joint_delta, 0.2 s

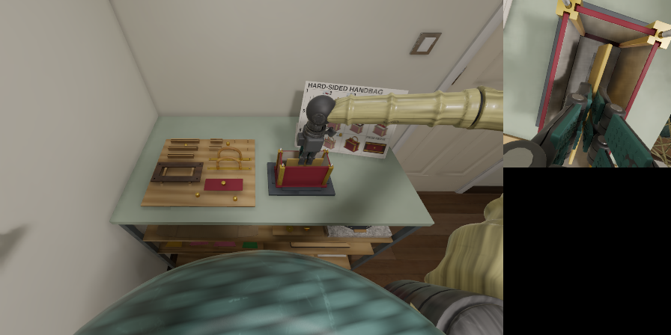R joints 108 64 60 124 87 74 -22, 603 -307 130, 4 -1 -100, -98 17 -4, 3. Torso joints 703. Base. Head -10 51. Camera 125 -14 726, 62 -11 -78, -17 -99 0

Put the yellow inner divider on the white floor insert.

R496499497500496496500497 B500500500
